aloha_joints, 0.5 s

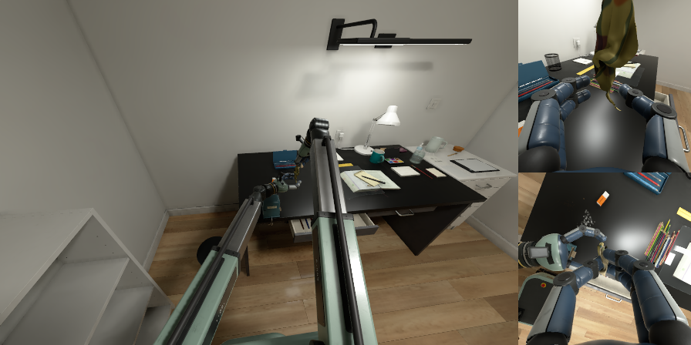R joints 13 109 247 8 -89 49, 752 -300 1049, 36 6 -93, 46 -88 12, 0, tips 0 -7 146, 12 5 148, -12 5 147. L joints -23 81 241 92 -39 -7, 770 -293 930, 48 -87 -10, -88 -48 0, 40, tips 0 29 146, 12 -28 146, -12 -28 146. Torso joints 549. Camera 47 -11 1535, 80 -9 -60, -11 -99 0
[-0.393, 1.416, 0.241, 1.599, -0.672, -0.117, 0.32, 0.000, 0.029, 0.146, 0.012, -0.028, 0.146, -0.012, -0.028, 0.146, 0.229, 1.905, 0.247, 0.137, -1.558, 0.863, 0.00, 0.000, -0.007, 0.146, 0.012, 0.005, 0.148, -0.012, 0.005, 0.147, 0.549]

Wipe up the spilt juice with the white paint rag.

[-0.393, 1.421, 0.238, 1.593, -0.672, -0.109, 0.19, 0.000, 0.020, 0.146, 0.012, -0.021, 0.146, -0.012, -0.021, 0.146, 0.229, 1.905, 0.247, 0.137, -1.558, 0.863, 0.00, 0.000, 0.005, 0.141, 0.012, -0.005, 0.143, -0.012, -0.003, 0.143, 0.549]
